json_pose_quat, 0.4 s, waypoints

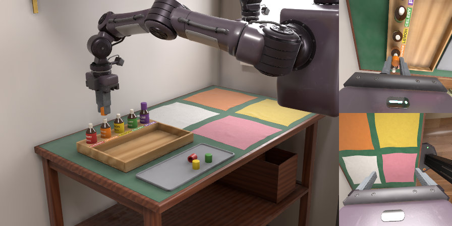R 420 -211 262, 0 0 -100, -100 -1 0, 110. L 658 284 132, 0 0 -100, -100 -1 0, 21. Base. Camera -446 1172 598, 64 -70 -33, -74 -67 -3
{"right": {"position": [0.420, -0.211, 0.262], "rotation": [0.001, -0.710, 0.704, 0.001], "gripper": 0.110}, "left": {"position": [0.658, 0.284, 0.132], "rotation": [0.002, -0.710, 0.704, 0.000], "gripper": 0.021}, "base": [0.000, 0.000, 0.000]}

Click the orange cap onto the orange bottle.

{"left": {"position": [0.656, 0.283, 0.128], "gripper": 0.012}}
